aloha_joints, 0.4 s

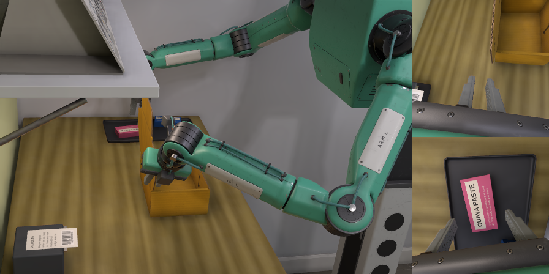R joints 29 52 -36 73 59 -76 -4, 593 -524 70, 8 2 -100, 20 -98 -1, 86. L joints 31 29 -33 93 65 -75 116, 629 134 185, 19 -59 -79, -97 0 -24, 20. Torso joints 867. Base. Camera 822 1290 862, -24 -87 -42, -97 22 9
[0.541, 0.500, -0.568, 1.625, 1.131, -1.311, 2.027, 0.18, 0.507, 0.900, -0.625, 1.279, 1.030, -1.318, -0.075, 0.78, 0.867, 0.000, 0.000, 0.000]

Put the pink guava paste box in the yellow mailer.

[0.539, 0.501, -0.568, 1.629, 1.131, -1.311, 2.027, 0.18, 0.535, 0.810, -0.650, 1.117, 0.991, -1.241, -0.150, 0.62, 0.868, 0.000, 0.000, 0.000]
